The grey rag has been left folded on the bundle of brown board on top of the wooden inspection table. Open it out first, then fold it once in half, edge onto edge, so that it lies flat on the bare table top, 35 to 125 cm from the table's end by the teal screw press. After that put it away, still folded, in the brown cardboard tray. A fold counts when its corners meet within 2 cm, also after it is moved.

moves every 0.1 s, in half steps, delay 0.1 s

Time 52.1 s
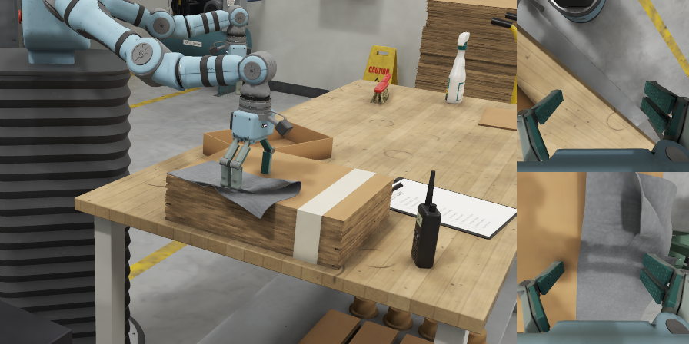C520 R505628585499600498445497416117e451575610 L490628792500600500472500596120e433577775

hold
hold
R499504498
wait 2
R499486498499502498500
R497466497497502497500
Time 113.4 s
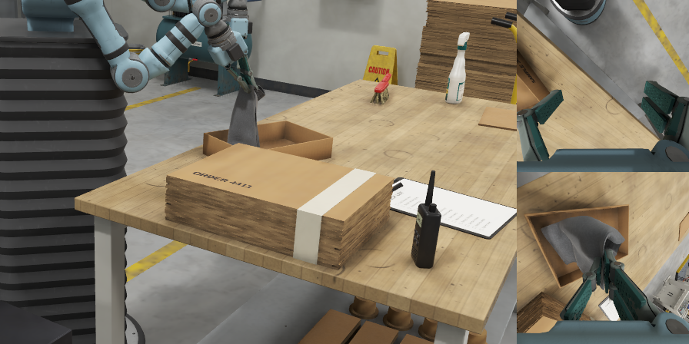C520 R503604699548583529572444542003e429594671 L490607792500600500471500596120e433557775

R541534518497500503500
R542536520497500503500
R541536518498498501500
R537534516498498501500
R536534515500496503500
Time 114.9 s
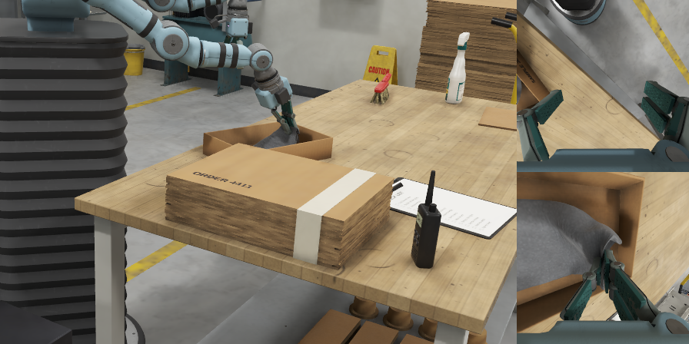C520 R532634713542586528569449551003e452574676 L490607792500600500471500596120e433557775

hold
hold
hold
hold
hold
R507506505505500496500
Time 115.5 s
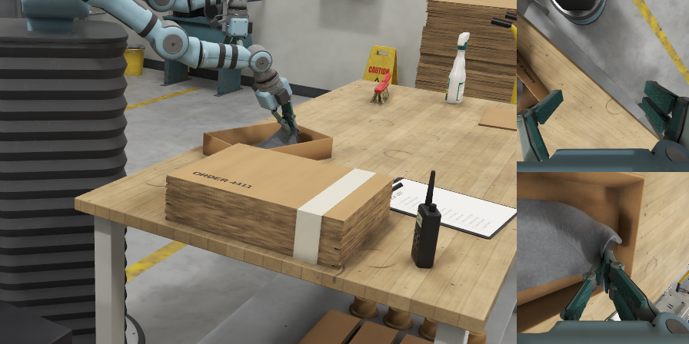C520 R533634713544585528569448551003e452574676 L490607792500600500471500596120e433557775

R512514508508502491500
R513516510508504485500
R513514510508504485500
R508508506507502489500
hold
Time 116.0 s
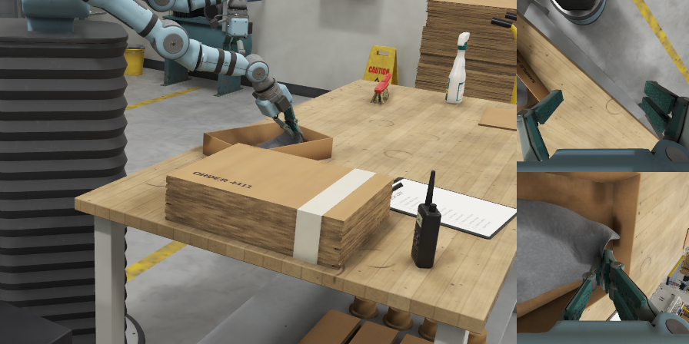C520 R536638715552579532565439546003e452573676 L490607792500600500471500596120e433557775

hold
hold
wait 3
R500500500500500500540
R500500500500500500540
R500500500500500500538
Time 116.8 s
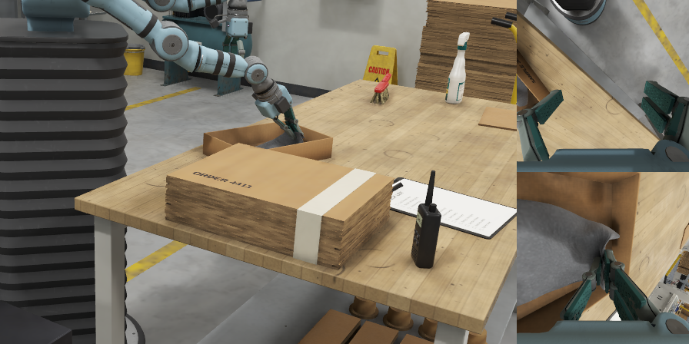C520 R536638715553579532564438545004e452574676 L490607792500600500471500596120e433557775

hold
hold
hold
R497494500500500503500
R496478498495498509500
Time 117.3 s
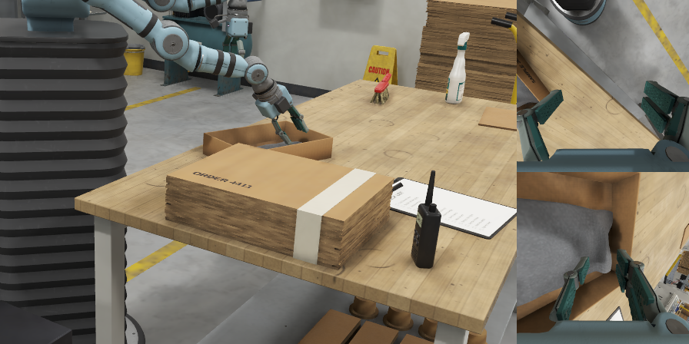C520 R536638715553579532564438545045e452574676 L490607792500600500471500596120e433557775

R493462495493496516500
R488450492489498522500
R484444490488498523515
R483444488487498521500
R479448487487498521535
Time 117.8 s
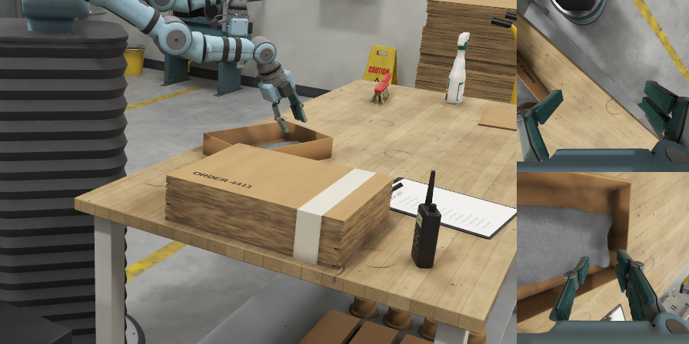C520 R533628714540587527571452551047e454570677 L490607792500600500471500596120e433557775

R476452484488498520500
R476456484487498519531
R475456482487498519500
R473458483487500519530
R476462484488500517500
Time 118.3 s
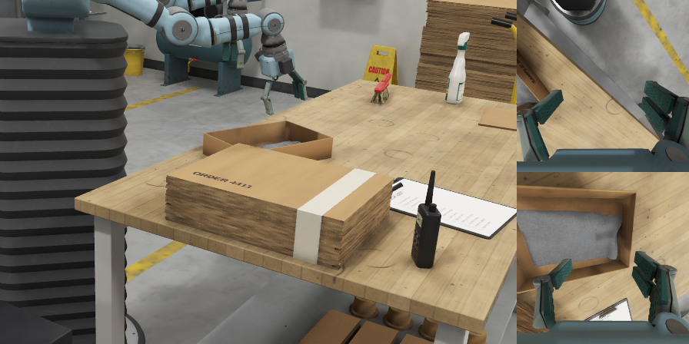C520 R527615709524595517577470556103e457565678 L490607792500600500471500596120e433557775

R480468488490500513500
R489482493
R496494498498500504500
hold
hold
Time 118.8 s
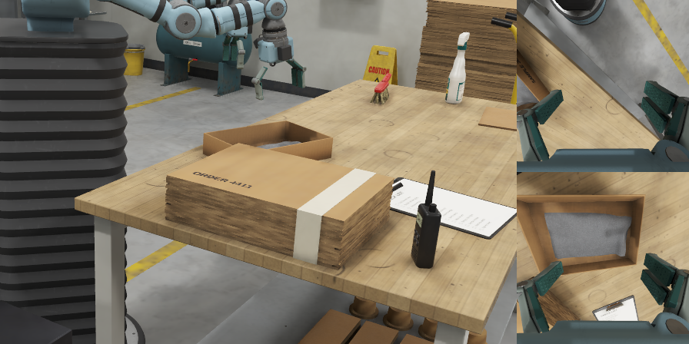C520 R524609707516598511579481558120e459561679 L490607792500600500471500596120e433557775

R492516494498500501483
R484532490498500504462
R479542487497498505500
R477546485497498505460
R476546484497500505476
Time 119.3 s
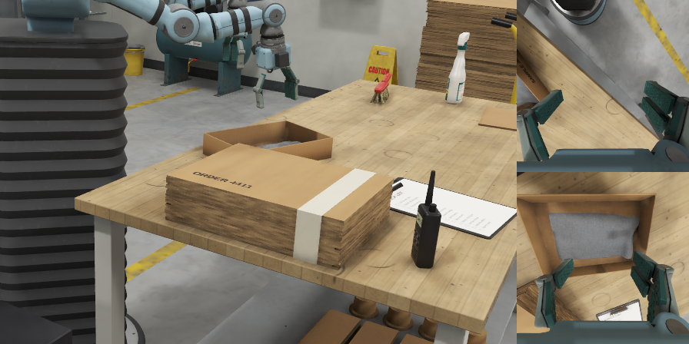C520 R521614705513599509580484558083e457564679 L490607792500600500471500596120e433557775

R476546484497500505474
R476548484495500507500
R476548484495500507465
R479546484497500505500
R479548484497500505470
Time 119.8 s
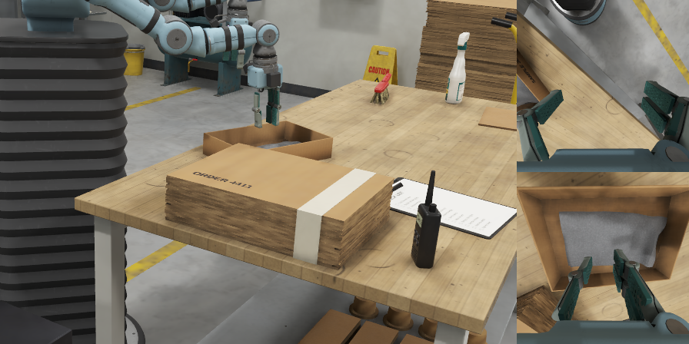C520 R514627700507600506580491559030e454571677 L490607792500600500471500596120e433557775

R480548485495500504500
R483548488495500504500
R489546493
R491546495
R495538497502500499500
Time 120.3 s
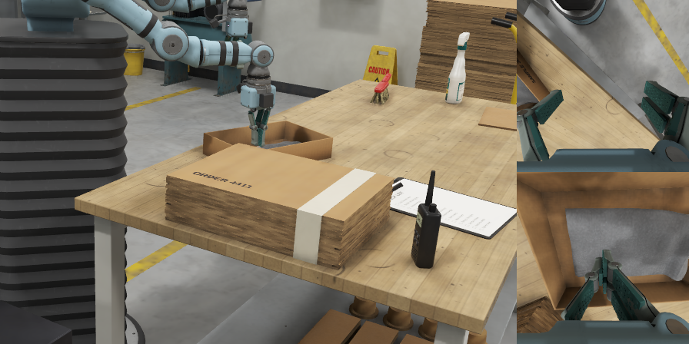C520 R510639697503600503580496559000e452574675 L490607792500600500471500596120e433557775

R499530498
R500522500500500497500
R500512500
R498506501
hold
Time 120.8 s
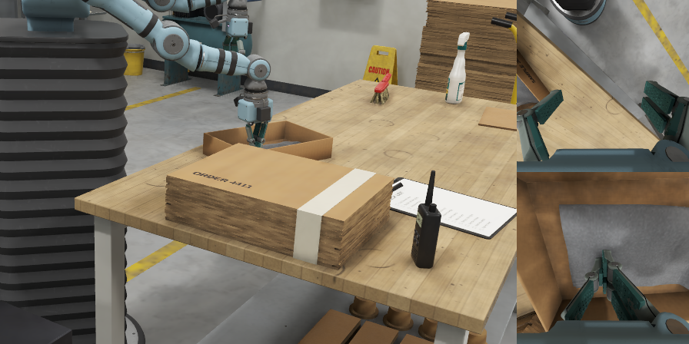C520 R509649696504600503580495559000e452574675 L490607792500600500471500596120e433557775

hold
hold
R495500497
R492500494
R488502489
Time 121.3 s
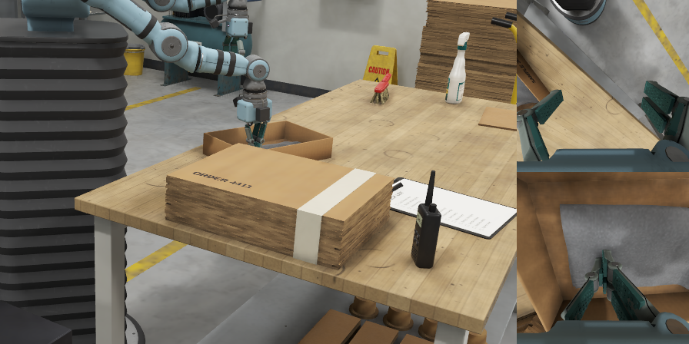C520 R508649696505600503580495559000e452575675 L490607792500600500471500596120e433557775

R484502487
R481502487
R484502487
R491502492
R495502497
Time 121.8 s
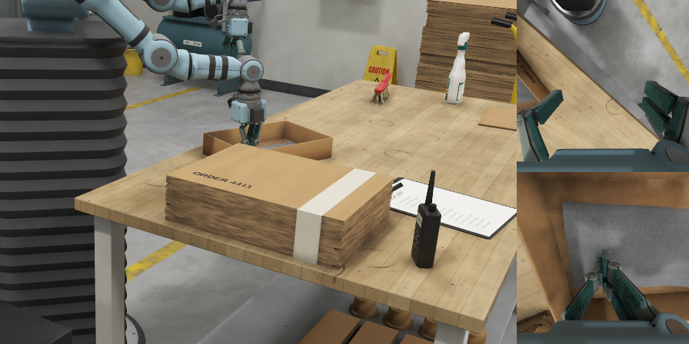C520 R505649693505600503580494559000e446582672 L490607792500600500471500596120e433557775

hold
hold
R500490500
R500476500
R505456503
R512440508501500502517
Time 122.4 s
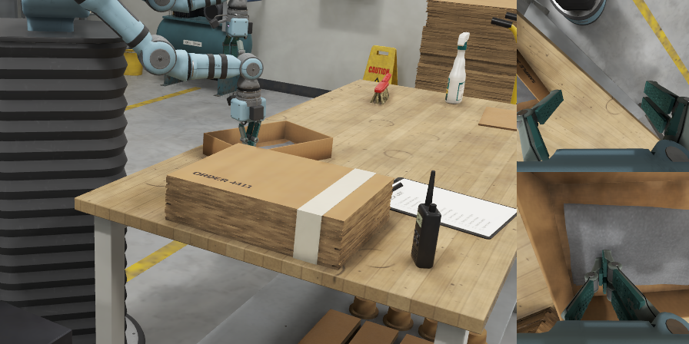C520 R505646693505600503580494559000e445582672 L490607792500600500472500596120e433557775

R517434512
R523434515502500499539
R526438515
R527440517502500496533
R527444517
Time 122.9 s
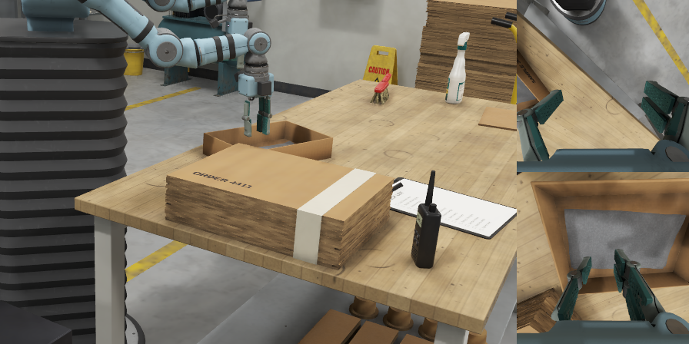C520 R510629696506600504580493559039e450577674 L490607792500600500471500596120e433557775

R528444515503500497536
R530442517503500497500
R528444515502500496535
R530442517503500495500
R527444517503500495529
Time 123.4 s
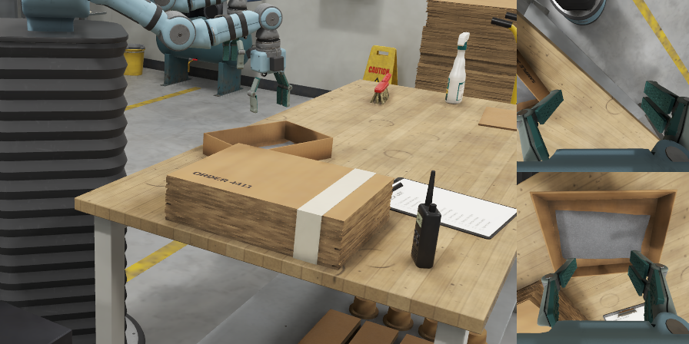C520 R517614701509599506580489559091e456567677 L490607792500600500471500596120e433557775

R523450515503500495500
R519460510503500495500
R511478507
hold
hold
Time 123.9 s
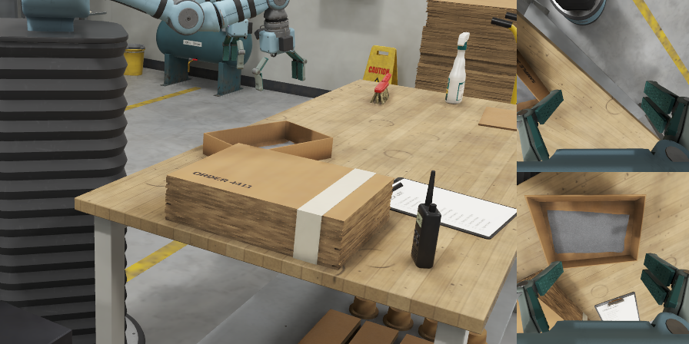C520 R523602704513599509580485559120e460558679 L490607792500600500471500596120e433557775

hold
hold
hold
hold
hold
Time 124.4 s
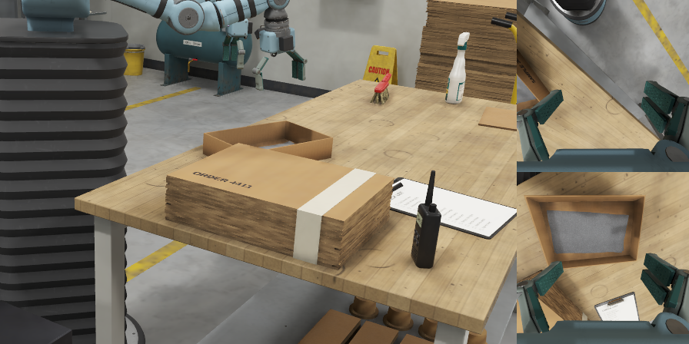C520 R523602704513599509579484559120e460558679 L490607792500600500471500596120e433557775

hold
hold
hold
hold
hold
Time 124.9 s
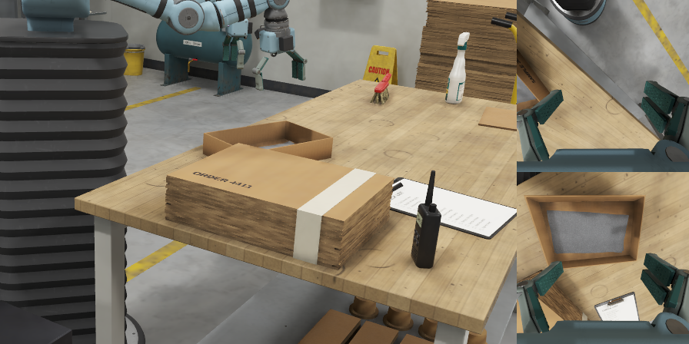C520 R523602704513599509579484559120e460558679 L490607792500600500471500596120e433557775

done
